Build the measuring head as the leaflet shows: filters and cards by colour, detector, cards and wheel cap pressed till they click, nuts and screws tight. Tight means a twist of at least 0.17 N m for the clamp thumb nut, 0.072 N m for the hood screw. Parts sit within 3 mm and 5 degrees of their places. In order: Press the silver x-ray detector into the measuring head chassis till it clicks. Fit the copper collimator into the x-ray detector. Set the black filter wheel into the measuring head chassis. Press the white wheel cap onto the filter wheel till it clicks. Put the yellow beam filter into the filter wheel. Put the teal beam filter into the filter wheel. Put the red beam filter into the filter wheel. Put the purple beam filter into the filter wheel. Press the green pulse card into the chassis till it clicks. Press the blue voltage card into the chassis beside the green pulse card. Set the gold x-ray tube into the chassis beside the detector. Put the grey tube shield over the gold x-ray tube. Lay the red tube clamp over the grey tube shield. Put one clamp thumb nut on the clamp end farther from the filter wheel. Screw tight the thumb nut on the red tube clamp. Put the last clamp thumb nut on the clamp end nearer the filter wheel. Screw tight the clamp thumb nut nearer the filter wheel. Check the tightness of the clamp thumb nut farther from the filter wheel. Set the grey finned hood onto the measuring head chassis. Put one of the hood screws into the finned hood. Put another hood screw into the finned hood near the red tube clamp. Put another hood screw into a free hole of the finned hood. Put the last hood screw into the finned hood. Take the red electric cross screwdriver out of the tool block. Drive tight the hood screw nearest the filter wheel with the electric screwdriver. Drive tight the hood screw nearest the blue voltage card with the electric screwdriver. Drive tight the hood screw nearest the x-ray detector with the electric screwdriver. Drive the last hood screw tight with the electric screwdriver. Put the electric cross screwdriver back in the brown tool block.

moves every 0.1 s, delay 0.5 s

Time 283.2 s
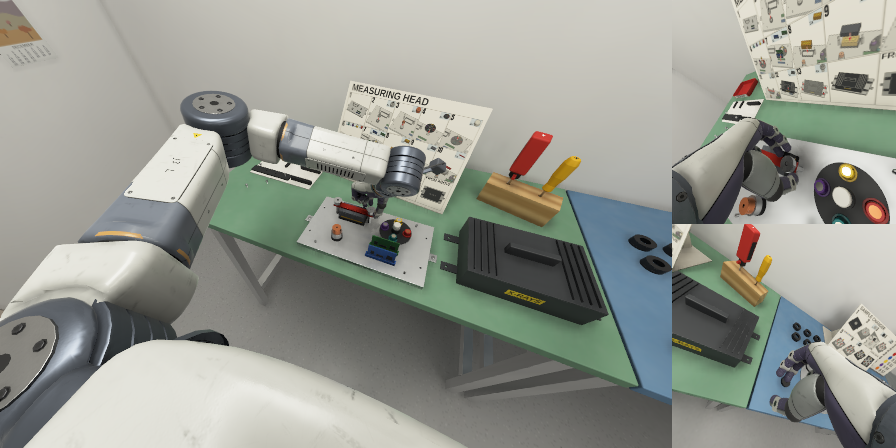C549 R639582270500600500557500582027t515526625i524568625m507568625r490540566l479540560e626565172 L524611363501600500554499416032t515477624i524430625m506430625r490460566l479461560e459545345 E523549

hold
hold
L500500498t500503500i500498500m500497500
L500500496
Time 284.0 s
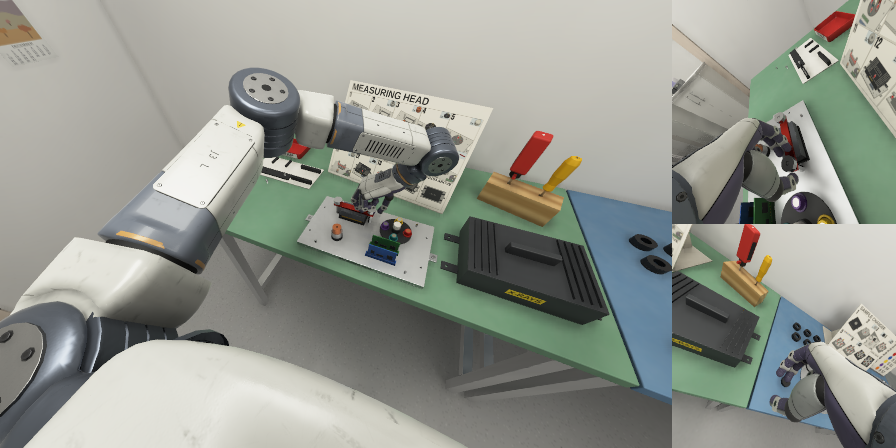C549 R639582270500600500557500582027t515526625i524568625m507568625r490540566l479540560e626565173 L524611363500600500597500476032t515477624i524429625m506430625r490460566l479461560e473540342 E523549

hold
Li500505500m500504500
Lt500497500i500505500m500504500
Lt500497500i500505500m500504500
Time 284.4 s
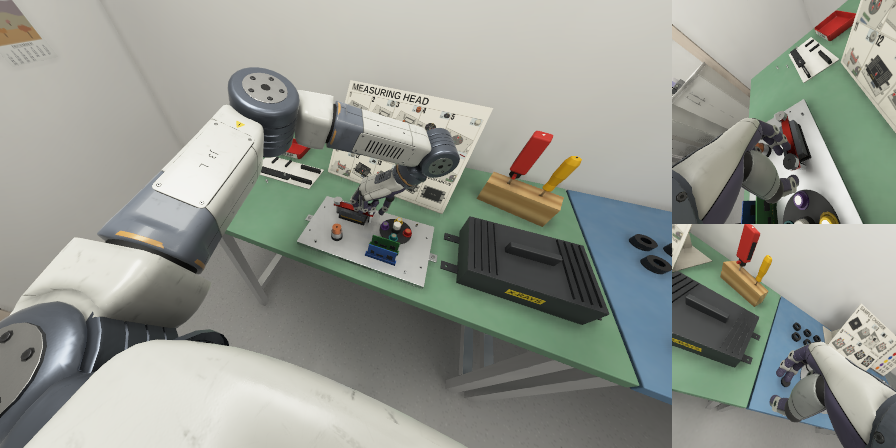C549 R639582270500600500557500582027t515526625i524568625m507568625r490540566l479540560e626565172 L524611362500600500597500476037t515479624i524427625m506427625r490460566l479461560e473540342 E523549

Li500505500m500504500
Lt500497500i500499500m500504500
Lt500497500m500504500
Lt500501500i500499499m500504500
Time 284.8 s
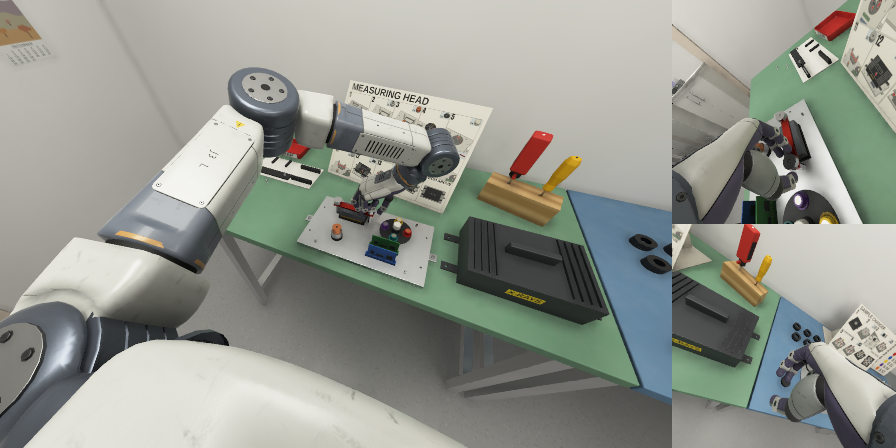C549 R639582270500600500557500582027t515526625i524568625m507568625r490540566l479540560e626565172 L524611362500600499597500476027t515474624i524434625m506432625r490460566l479461560e473540342 E523549

Lm500504500
Lm500504500
Li500499500m500502500
Lt500494499i499502500m500502499r500500499l500500499
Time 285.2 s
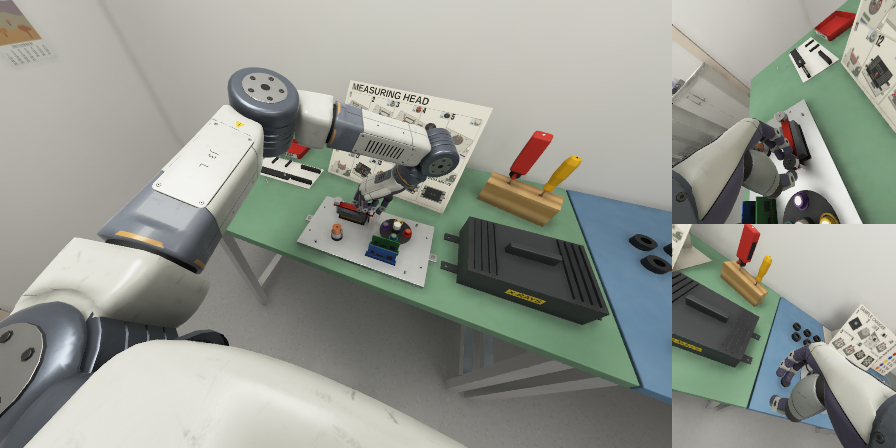C549 R639582270500600500557500582027t515526625i524568625m507568625r490540566l479540560e626565172 L524611362500600499597500476021t515472624i524434626m506438625r490460566l479461560e473540342 E523549

L500500500t501487497i499505499m500504497r500500497l500500497
Lt502483495i499507498m500507496
Lt501490498i500504499m500504498r500500497l501500497
L499500501501507500500i499505499r500500497l501499497
L499500501500521500500t501490498
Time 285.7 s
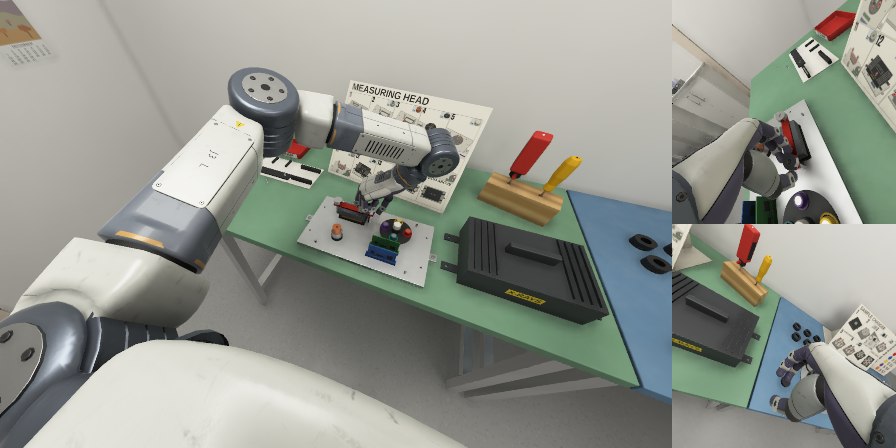C549 R639582270500600500557500582027t515526625i524568625m507568625r490540566l479540560e626565172 L524611362500600499597500476020t515472624i524434625m506441625r490460566l479461560e473540342 E523549

L499500501500530500500t502488497i499506499m500504499r500500497l500500498
L499500502500533500500t502487496i499507498m500504499l500500498
L499500502500533500500t502486496i499508498m500505499r500499497l500500498e481487501
L499500502500534500500l500499498
